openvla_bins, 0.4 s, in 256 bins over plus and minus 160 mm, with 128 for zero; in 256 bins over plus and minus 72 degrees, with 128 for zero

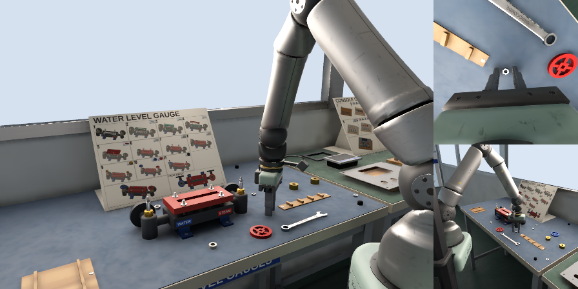R 154 187 903, 1 97 24, -36 23 -91, 28. Camera 1262, 0 -97 -24

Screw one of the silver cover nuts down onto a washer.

128 128 128 128 128 128 0
